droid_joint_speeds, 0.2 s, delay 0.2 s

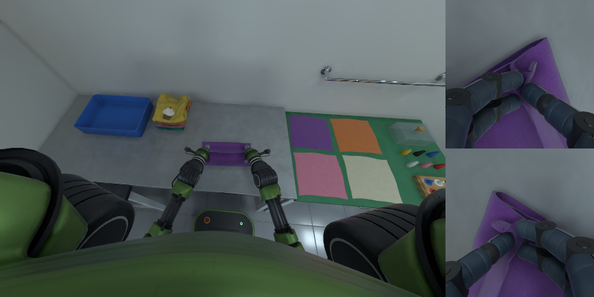R joints -19 -24 121 8 -22 155, 474 -100 45, 60 5 -80, -67 -51 -54, 0, tips 0 -13 146, 12 4 146, -12 4 146. L joints -19 -28 123 -9 -21 171, 458 135 46, 61 5 -79, 72 -45 53, 0, tips 0 11 146, 12 -6 146, -12 -5 146. Torso joints 598. Base. Head 5 62. Camera 95 6 784, 47 4 -88, 9 -100 0

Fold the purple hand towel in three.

[0.00, 0.00, 0.00, 0.00, 0.00, 0.00, 1.00, 0.000, -0.013, 0.009, 0.000, 0.016, 0.008, 0.000, 0.016, 0.007, 0.00, 0.00, 0.00, 0.00, 0.00, 0.00, 1.00, 0.000, 0.013, 0.004, 0.000, -0.011, 0.003, 0.000, -0.011, 0.002, 0.000, 0.000, 0.000, 0.00, 0.00, 0.00]
